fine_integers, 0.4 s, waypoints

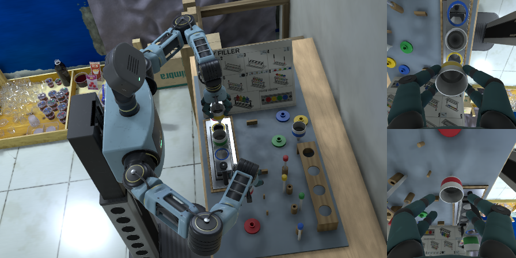R 396 -114 136, 0 38 -92, -100 1 1, 57, tips 19 -37 131, 19 37 131, -19 36 131, -19 -36 131. L 335 147 247, 2 0 -100, -100 -3 -2, 37, tips 19 27 131, 19 -26 131, -19 -27 131, -19 27 131. Base. Camera 335 -988 1601, -6 62 -79, 99 -8 -14
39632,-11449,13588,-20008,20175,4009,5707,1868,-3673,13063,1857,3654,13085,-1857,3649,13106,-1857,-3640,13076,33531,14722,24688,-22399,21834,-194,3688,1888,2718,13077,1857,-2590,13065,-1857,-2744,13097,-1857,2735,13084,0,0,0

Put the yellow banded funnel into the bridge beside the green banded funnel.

39683,-11450,13477,-20004,20175,3996,5729,1867,-3693,13065,1857,3663,13087,-1857,3664,13108,-1857,-3676,13078,32529,14482,23140,-22160,22275,-5,2196,1868,2009,12947,1857,-1547,12861,-1857,-1491,12804,-1857,1615,12852,2,1,0
